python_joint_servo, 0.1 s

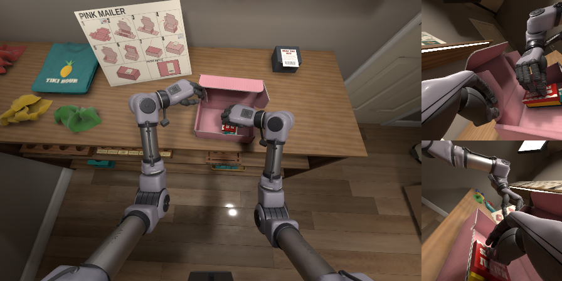R joints 17 -4 107 52 -89 -58, 534 -68 922, 26 38 -89, 24 86 45, 2, tips 14 40 123, 21 57 126, 5 57 125, -12 57 122, -30 58 109. L joints 26 -6 101 52 -78 -45, 606 49 988, 30 -50 -81, -42 69 -59, 6, tips 15 -37 124, 22 -60 126, 5 -55 125, -12 -58 122, -30 -58 109. Torso joints 519. Base. Head 0 69. Camera 217 0 1526, 37 0 -93, 0 -100 0
right.servo_j([0.300, -0.069, 1.876, 0.907, -1.547, -1.019])
right.gripper.move(0.002)
right.move_thumb(0.014, 0.040, 0.123)
right.move_index(0.021, 0.057, 0.126)
right.move_middle(0.005, 0.057, 0.125)
right.move_ring(-0.012, 0.057, 0.122)
right.move_little(-0.030, 0.058, 0.109)
left.servo_j([0.452, -0.097, 1.760, 0.900, -1.360, -0.785])
left.gripper.move(0.006)
left.move_thumb(0.015, -0.037, 0.124)
left.move_index(0.022, -0.060, 0.126)
left.move_middle(0.005, -0.055, 0.125)
left.move_ring(-0.012, -0.058, 0.122)
left.move_little(-0.030, -0.058, 0.109)
torso.move(0.519)
base.move(0.000, 0.000, 0.000)
head.move(0.001, 1.199)

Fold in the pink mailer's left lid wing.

right.servo_j([0.287, -0.068, 1.861, 0.905, -1.539, -1.032])
right.gripper.move(0.031)
right.move_thumb(0.014, 0.011, 0.127)
right.move_index(0.022, 0.057, 0.126)
left.servo_j([0.427, -0.148, 1.796, 0.807, -1.338, -0.760])
left.gripper.move(0.009)
left.move_index(0.022, -0.062, 0.126)
left.move_middle(0.005, -0.060, 0.127)
left.move_little(-0.030, -0.058, 0.110)
torso.move(0.518)
